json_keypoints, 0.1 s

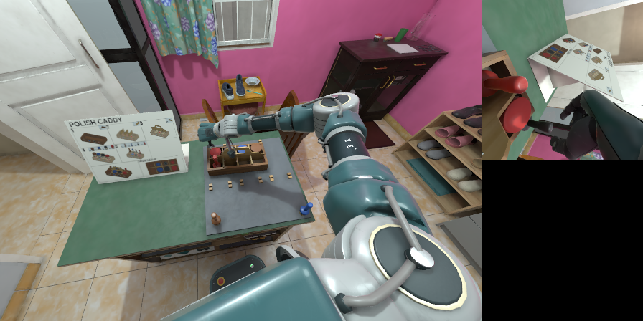R 672 -87 135, 65 -13 -75, 19 98 -1, 20, tips 15 23 124, 15 71 126, 7 43 74, -10 40 66, -22 39 60. Base. Head -22 55. Camera 122 -31 701, 53 -21 -82, -38 -93 0
{"arm": {"points": [593.1, -71.2, 224.6, 668.0, -106.2, 135.3, 675.4, -67.1, 135.1], "thumb": [15.0, 22.5, 124.4], "index": [14.6, 71.5, 125.9], "middle": [6.6, 43.1, 73.9], "ring": [-10.0, 40.1, 66.0], "little": [-21.5, 39.1, 59.8]}, "base": [0.0, 0.0, 0.000], "head": [-0.385, 0.960]}

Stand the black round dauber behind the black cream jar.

{"arm": {"points": [611.5, -70.8, 221.8, 687.3, -107.1, 133.8, 695.1, -67.8, 133.5], "thumb": [15.2, 22.7, 124.4], "index": [14.6, 71.2, 125.8], "middle": [6.5, 43.7, 73.5], "ring": [-10.0, 40.0, 65.6], "little": [-21.5, 39.2, 59.4]}, "head": [-0.383, 0.960]}
